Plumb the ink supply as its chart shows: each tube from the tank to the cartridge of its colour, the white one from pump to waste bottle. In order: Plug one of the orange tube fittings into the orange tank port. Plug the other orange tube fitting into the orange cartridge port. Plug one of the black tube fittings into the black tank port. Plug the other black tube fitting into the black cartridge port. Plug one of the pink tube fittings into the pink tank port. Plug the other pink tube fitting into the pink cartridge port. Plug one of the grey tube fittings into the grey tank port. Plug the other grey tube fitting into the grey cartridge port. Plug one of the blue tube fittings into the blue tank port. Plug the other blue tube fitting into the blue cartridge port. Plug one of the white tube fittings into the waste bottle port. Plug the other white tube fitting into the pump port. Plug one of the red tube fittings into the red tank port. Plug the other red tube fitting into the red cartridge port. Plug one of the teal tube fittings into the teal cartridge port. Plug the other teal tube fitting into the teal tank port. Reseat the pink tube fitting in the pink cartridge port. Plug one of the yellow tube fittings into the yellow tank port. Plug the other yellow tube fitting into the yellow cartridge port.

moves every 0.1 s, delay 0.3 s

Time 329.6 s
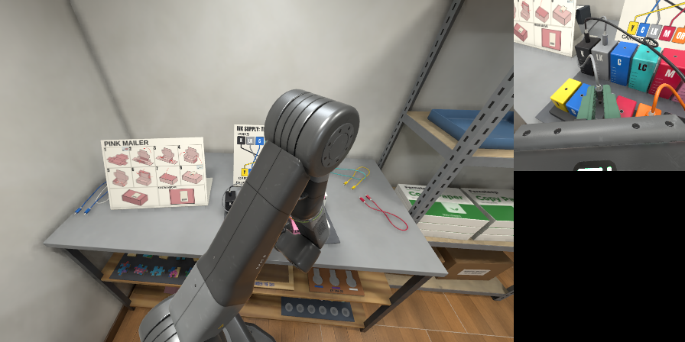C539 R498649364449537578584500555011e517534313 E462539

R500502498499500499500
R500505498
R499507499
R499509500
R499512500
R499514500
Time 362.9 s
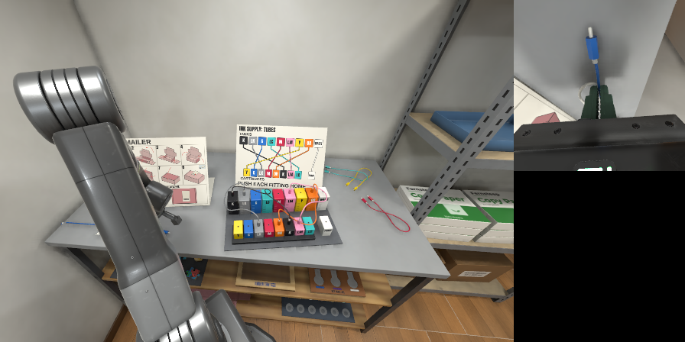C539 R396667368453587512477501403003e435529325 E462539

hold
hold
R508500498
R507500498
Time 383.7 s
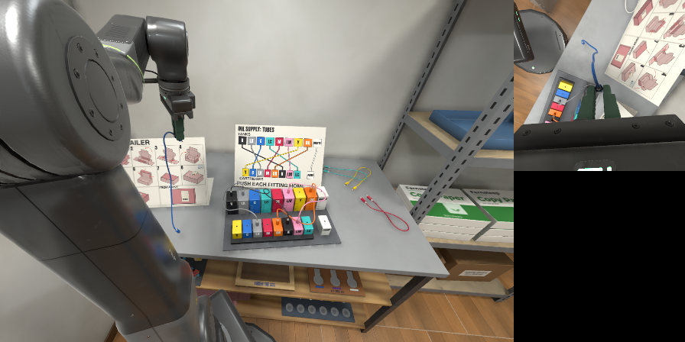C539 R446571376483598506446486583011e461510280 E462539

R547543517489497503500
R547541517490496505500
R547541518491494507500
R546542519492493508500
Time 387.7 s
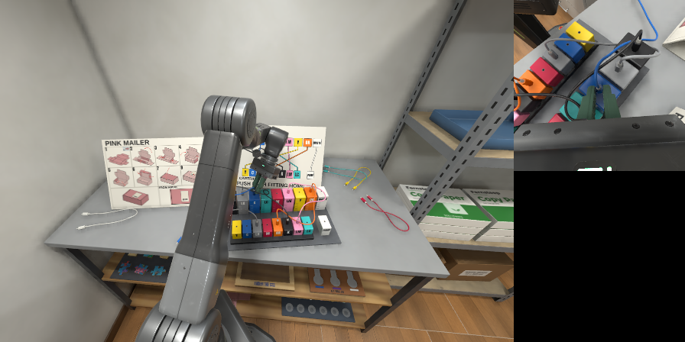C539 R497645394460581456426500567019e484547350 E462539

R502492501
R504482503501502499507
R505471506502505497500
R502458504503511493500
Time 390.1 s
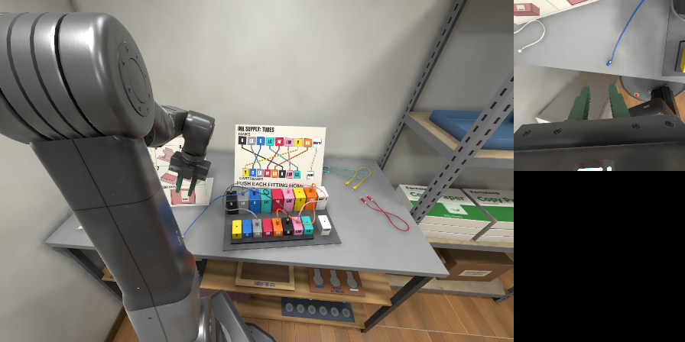C539 R438620366464592485593534485028e459513295 E462539

R491547494483519491500
R494534495489512494500
R496522495495506497500
R498511496
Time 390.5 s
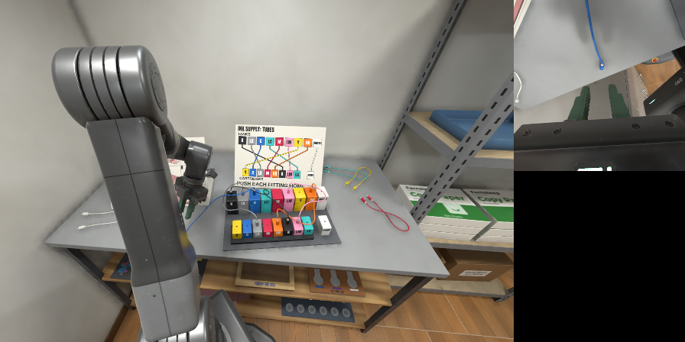C539 R434644363467589469579508439028e453521318 E462539

R499504498
hold
R500499499500500500500
hold
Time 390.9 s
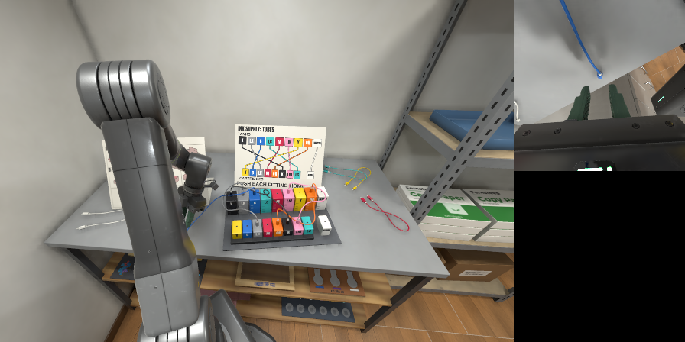C539 R432653362467588464574500433028e449526327 E462539

R500501498
R499505497
R496511494499501499500
R493518490500503499500
R492524488500504499500
R492525488
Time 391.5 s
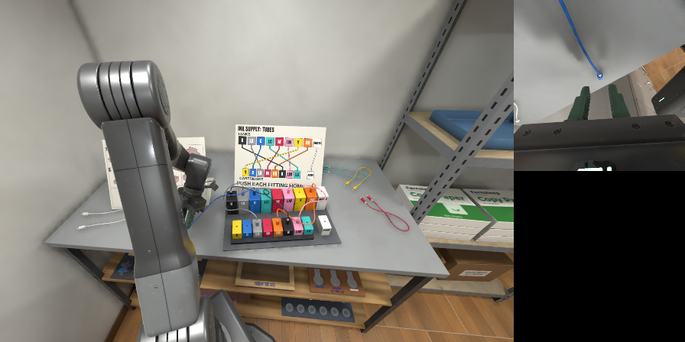C539 R432654362467588464574500433028e449527328 E462539

R493521490499501499500
R495514493
R497507496
R499502498
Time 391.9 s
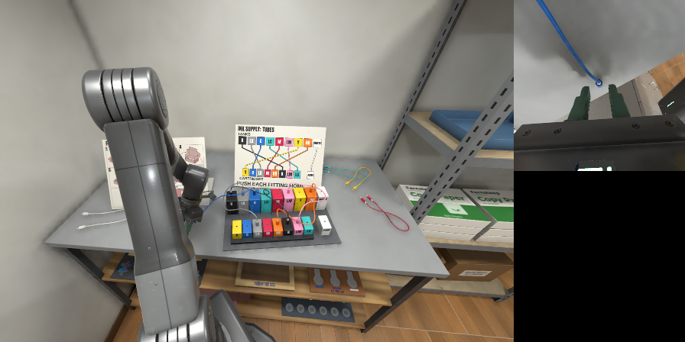C539 R428665357467588465571498430028e445531334 E462539

R500500498
R500500499500500500472
hold
hold
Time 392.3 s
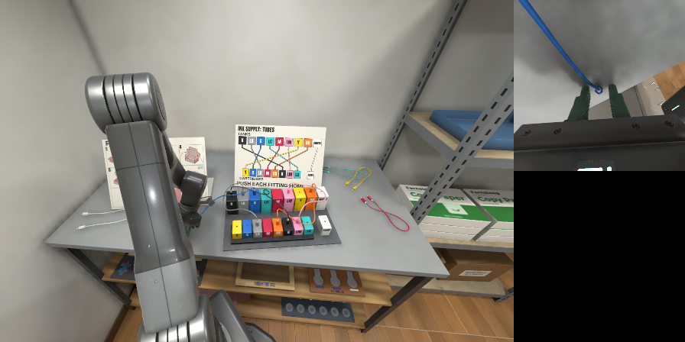C539 R427668356468588464571497429028e444532335 E462539

hold
hold
hold
hold
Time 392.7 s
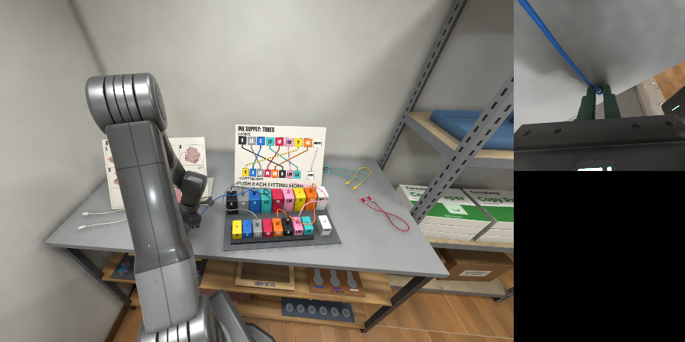C539 R427668356468588464571497429011e444532335 E462539

hold
R500493499
R500485499501500500500
R502474501503501501500
R504463505506501502500
R507451509511503503500
R509443513515504504500
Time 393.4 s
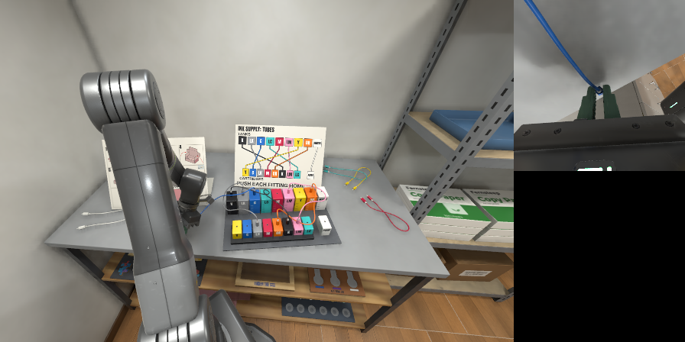C539 R427664356468588465571498429011e444531333 E462539

R512439515517504505500
R512438517518504505500
R513438517518505504500
R515439517519505504500
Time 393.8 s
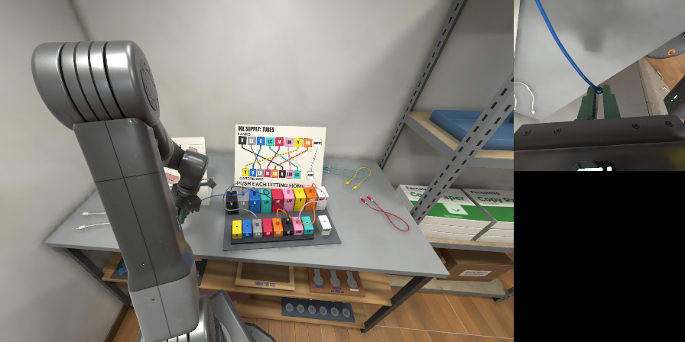C539 R430642361462591483567514427011e452519314 E462539

R522442514521504503500
R532447510524501502500
R544458504527498500500
R554470499530495496500
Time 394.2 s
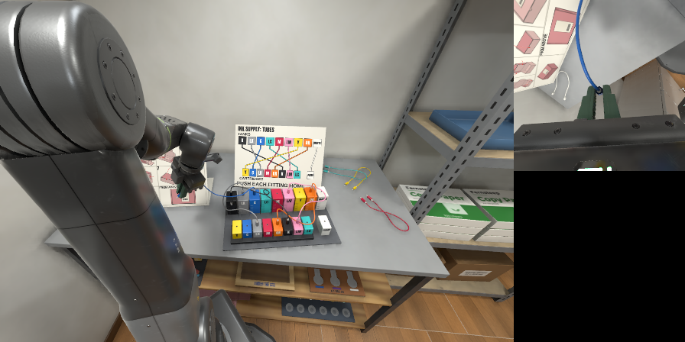C539 R438613369456589515560541432011e461511281 E462539

R560483493531493489500
R562494489530493483500
R562505487527493478500
R559516486524493474500
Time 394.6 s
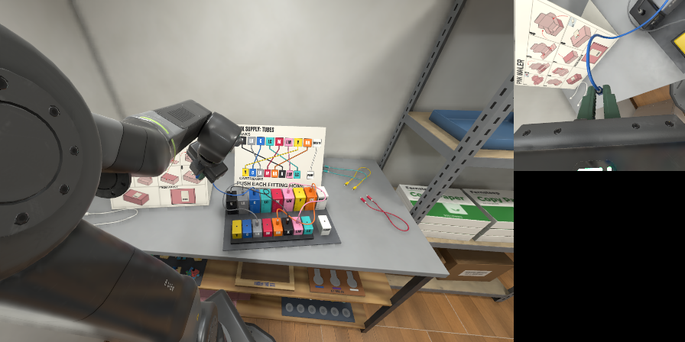C539 R457600369457579544565561454011e462510265 E462539

R551532486517491472500
R540546487509488472500
R525557490503485474500
R513564492499482476500
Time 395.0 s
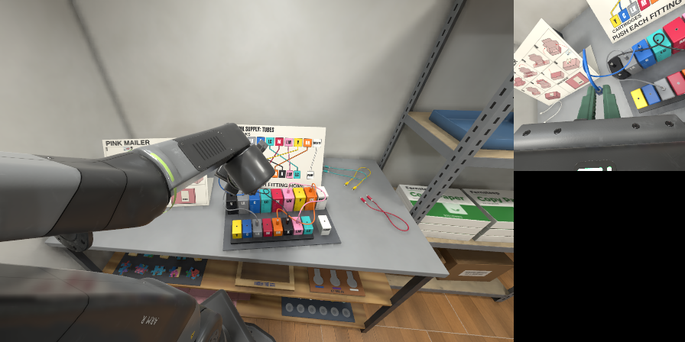C539 R482603363475568569587547485011e455512256 E462539

R504566493495480479500
R500564495492480483500
R497554501492484488500
R496542505494488493500
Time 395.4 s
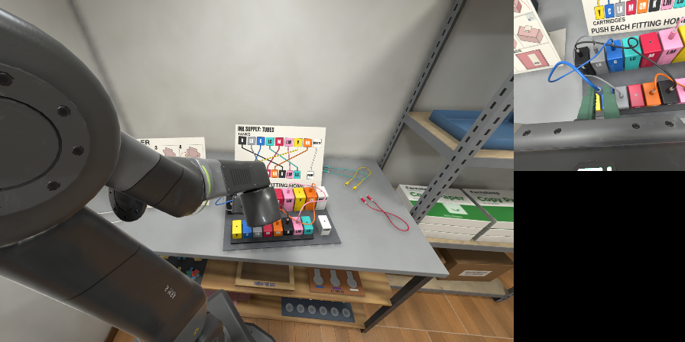C539 R492631359485574565599509512011e465510278 E462539

R495525509496492497500
R495511510
R496503506
hold
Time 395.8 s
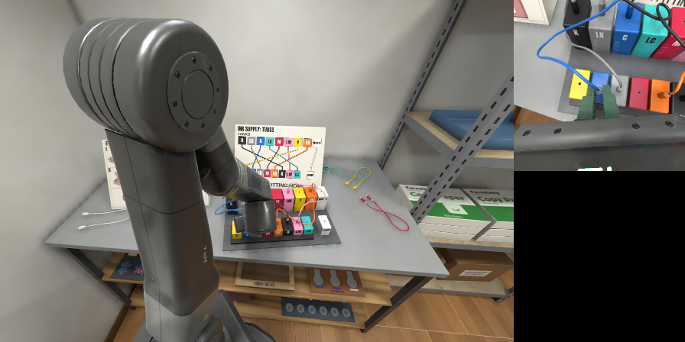C539 R490649360483582555595500530011e476514299 E462539

hold
R499501500
R499503501501500500500
R499505501
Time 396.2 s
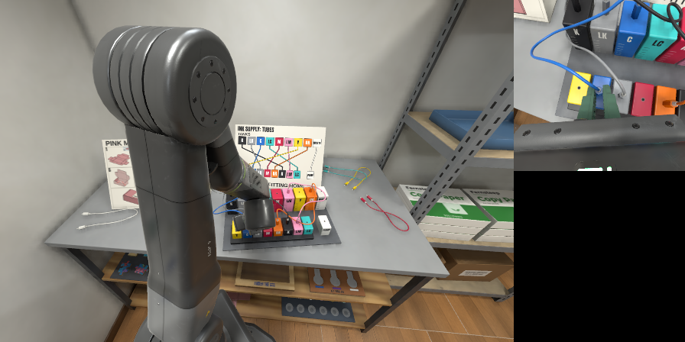C539 R490650362482582554595500531011e477515301 E462539

R500507500
R500509499
R500510499500500500500
R500510500
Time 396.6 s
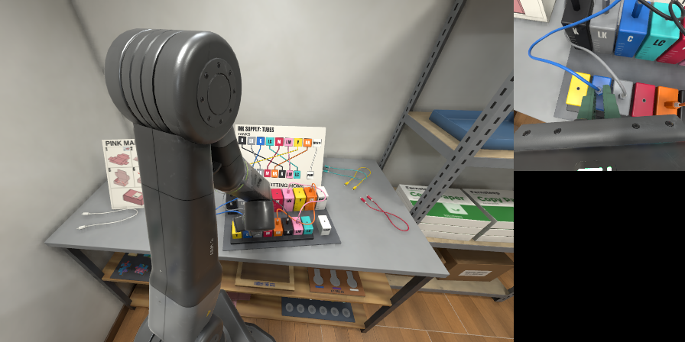C539 R490652362482582555595500531011e478516303 E462539

R500509500
R500506500
R500505500
R500502500
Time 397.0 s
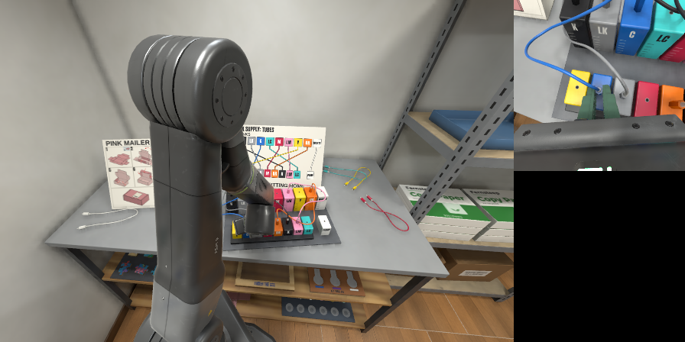C539 R490654363481581556595500531010e481517306 E462539

R500498500
R500497500
hold
hold
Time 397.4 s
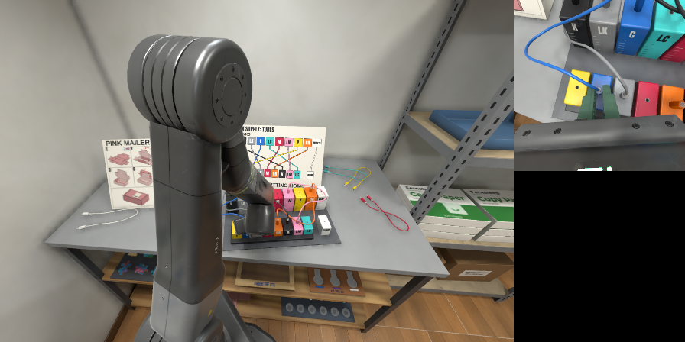C539 R490654362482581555595500531010e480517306 E462539

R500497500501500500511
hold
hold
hold
R499499499
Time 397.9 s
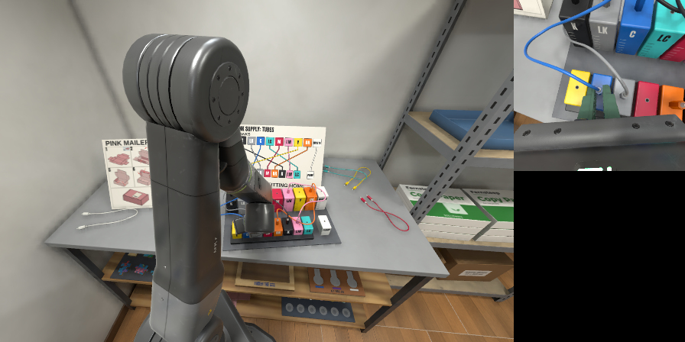C539 R490654362482582555595500531013e480517305 E462539

R500495496
R501488493500501500507
R503476489502503500500
R504465486505507501500
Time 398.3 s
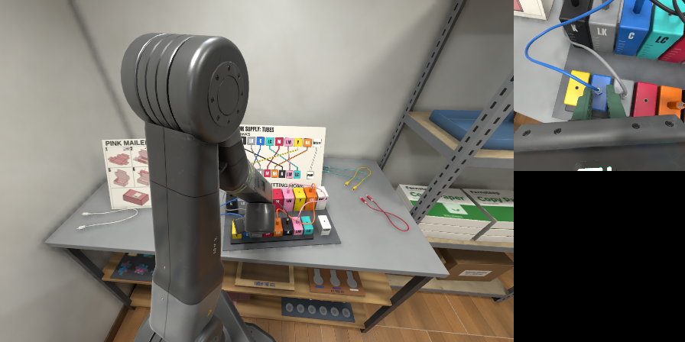C539 R490653362482581555595500531021e480517305 E462539

R504452484510513502500
R503443485513517504500
R499438486516518506500
R492440489516516509500
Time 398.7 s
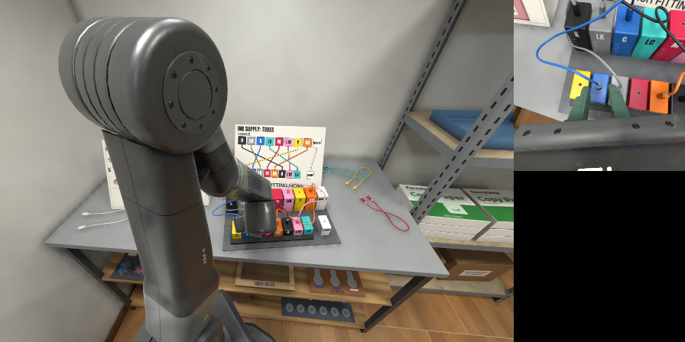C539 R491641357485578560597500524028e469511284 E462539

R471455494512510515500
R451474500506503520500
R440494505498498525500
R437508508491497529500
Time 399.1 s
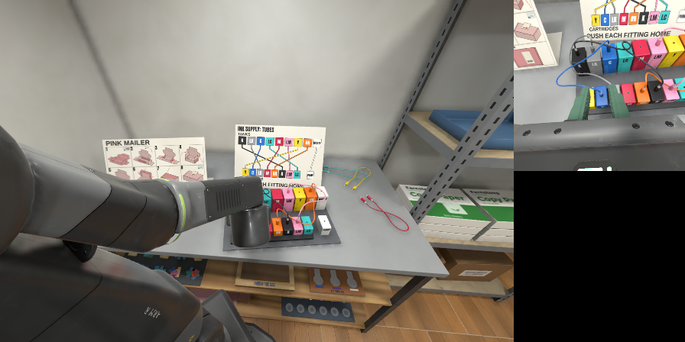C539 R491619353495564577600505502028e453511259 E462539

R436516510485497530500
R436519510481498530500
R435519510478499529500
R435519510475501527500
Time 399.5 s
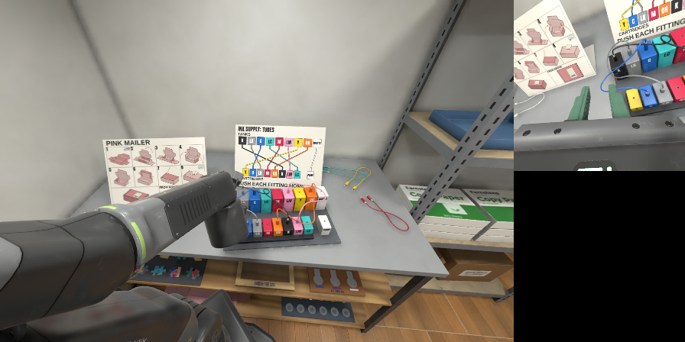C539 R468614354476559577592539499028e454513248 E462539

R436519509473502524500
R436519509472503522500
R436519509471504520500
R436519509470505518500
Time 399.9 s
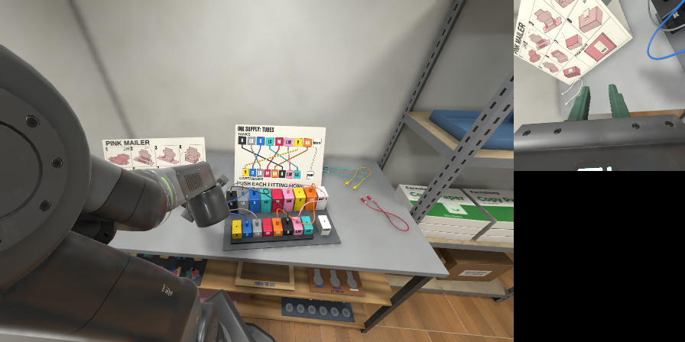C539 R441621359450564559568571482028e462510266 E462539

R436519508471506516500
R436519508471507514500
R436519508472507511500
R436519508473507510500
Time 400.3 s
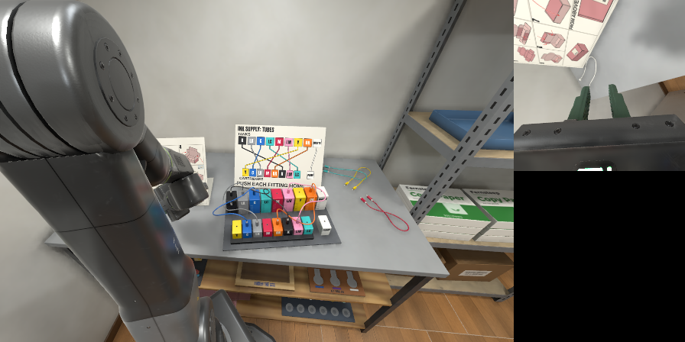C539 R415629363434566536543573447028e459512290 E462539

R436519508474507509500
R436520509475507507500
R437520508478506506500
R437520508480505505500
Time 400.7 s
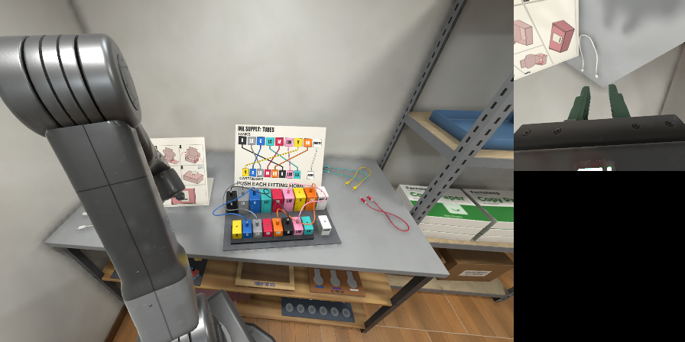C539 R388636366425564517525551418028e447518310 E462539

R438520508482504505500
R441521507484503504500
R453524505487503503500
R467527502489503501500
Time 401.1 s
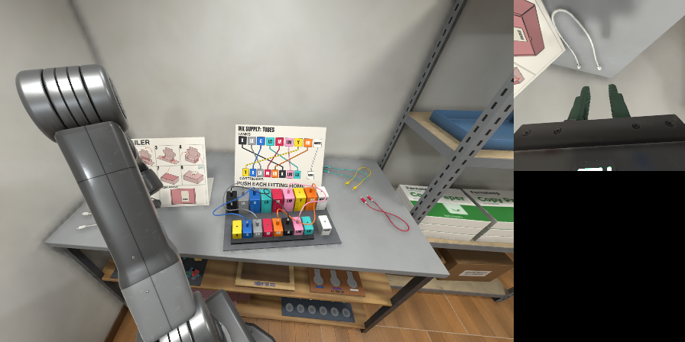C539 R362644371420560504513523403028e431529324 E462539

R481524500
R490517499497500500500
R497508499499500500500
R500503500
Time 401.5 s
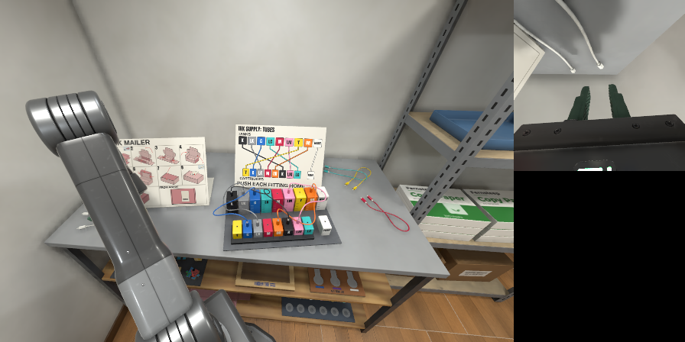C539 R341655373418557495507501400028e416543334 E462539

hold
hold
hold
hold
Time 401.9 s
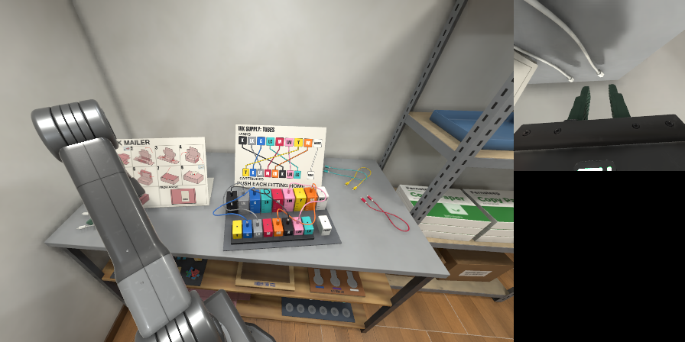C539 R339658373418557494507500400028e415544335 E462539

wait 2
R498502499
R493505498
R486510497
R480514497
R477517497
R477515497
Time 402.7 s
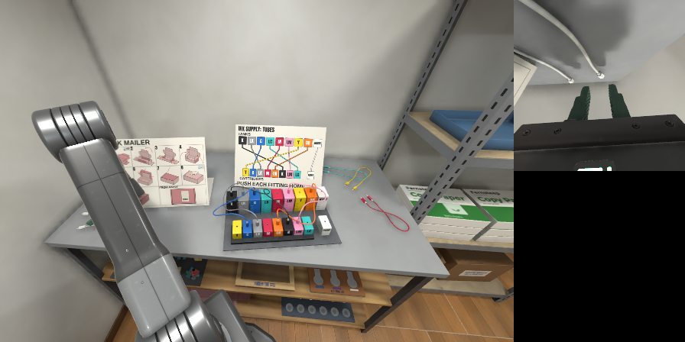C539 R337660373418557494507500400028e414546336 E462539

R483511497
R490507498
R496503499
hold
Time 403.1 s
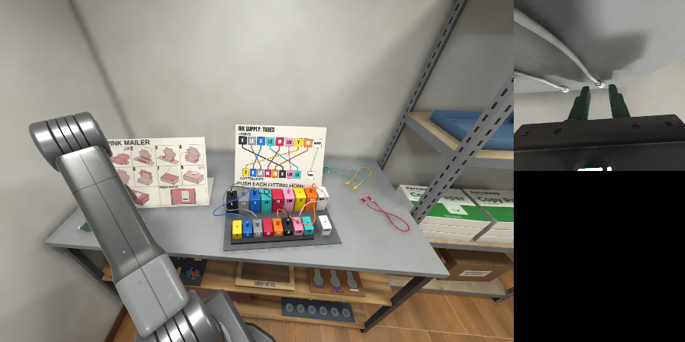C539 R328666372418557494507500400028e407552337 E462539

hold
R500500499500500500472
hold
hold
hold
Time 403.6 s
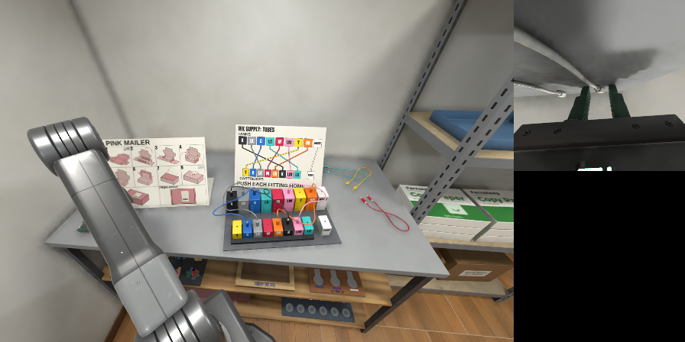C539 R325668372418556494507500400028e405554337 E462539

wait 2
R501497500
R501493500
R501485500501499500500
R501478499503498501500
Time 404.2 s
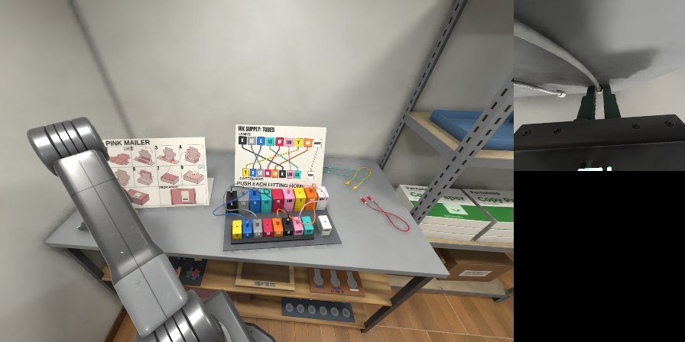C539 R325668372418556494507500400011e405554337 E462539

R502470499504497502500
R503464499504497502500
R504456500505496503500
R505450500507494503500
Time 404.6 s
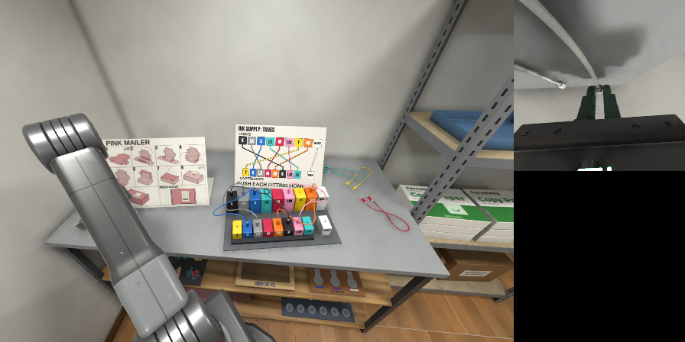C539 R326662372417556494509503400011e408549334 E462539

R505442500509493503500
R505435500510492503500
R506429500512491503500
R507426500514490503500
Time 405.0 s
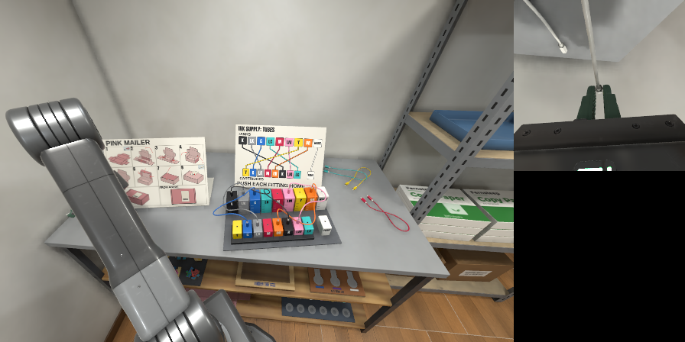C539 R327645372416554493515510402011e413540328 E462539

R508424500516489503500
R509424500516489502500
R511425500517490501500
R514427500518491500500
